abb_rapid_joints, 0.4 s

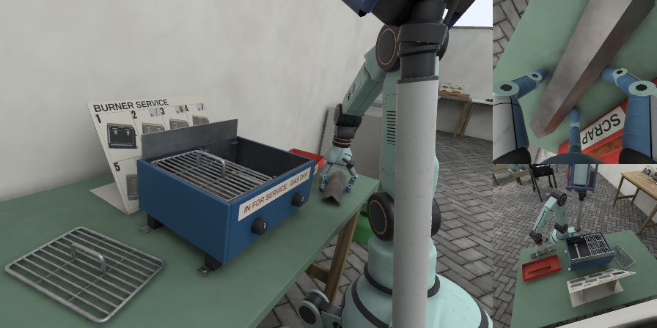R joints 48 -8 131 13 49 -71, 230 -224 775, -1 0 -100, 97 25 -1, 93, tips 0 -55 147, 47 27 146, -48 28 146. Torso joints 19. Base. Camera -52 696 1173, 55 -75 -36, -78 -62 10
MoveAbsJ [48.4,-7.7,130.5,13.4,48.8,-71.1], vmax, fine, tool0;
g_MoveTo 93.5;
Set_thumb [0.0,-55.0,146.7];
Set_index [47.2,26.9,146.2];
Set_middle [-47.5,27.5,146.5];
Set_torso [18.9];
Set_base [0.0,0.0,0.0];

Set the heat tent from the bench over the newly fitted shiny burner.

MoveAbsJ [48.4,-7.8,130.5,13.4,48.8,-71.1], vmax, fine, tool0;
g_MoveTo 81.2;
Set_thumb [0.0,-48.2,146.7];
Set_index [40.6,23.7,146.2];
Set_middle [-41.1,24.0,146.5];
